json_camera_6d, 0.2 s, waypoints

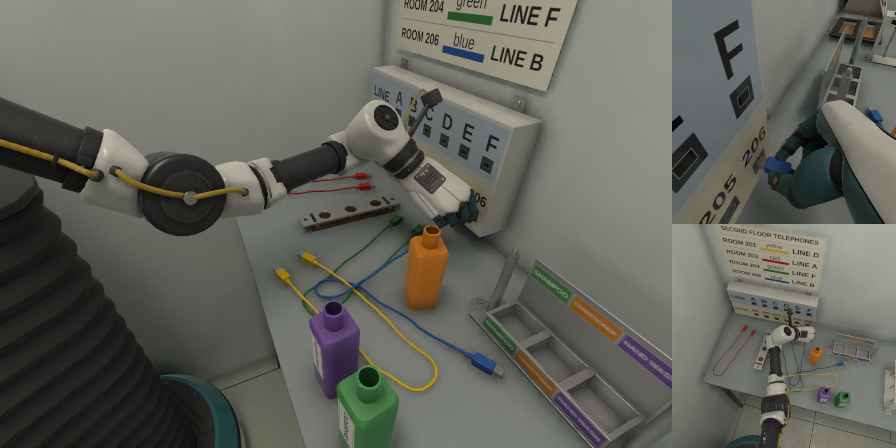R 227 -18 596, 54 47 70, 49 51 -71, 3, tips 15 34 124, 16 58 125, 7 45 63, -10 43 56, -22 42 51. Base. Camera 442, -2 -80 -60
{"arm": {"position": [0.227, -0.018, 0.596], "rotation": [0.690, -0.722, -0.047, 0.486, 0.511, -0.709], "gripper": 0.003, "thumb": [0.015, 0.034, 0.124], "index": [0.016, 0.058, 0.125], "middle": [0.007, 0.045, 0.063], "ring": [-0.010, 0.043, 0.056], "little": [-0.022, 0.042, 0.051]}, "base": [0.000, 0.000, 0.000]}

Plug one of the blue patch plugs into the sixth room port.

{"arm": {"position": [0.232, -0.019, 0.599], "rotation": [0.689, -0.723, -0.048, 0.487, 0.512, -0.708], "gripper": 0.000, "thumb": [0.019, 0.063, 0.111], "index": [0.022, 0.029, 0.111], "middle": [0.007, 0.045, 0.063], "ring": [-0.010, 0.043, 0.056], "little": [-0.021, 0.041, 0.051]}, "base": [0.000, 0.000, 0.000]}
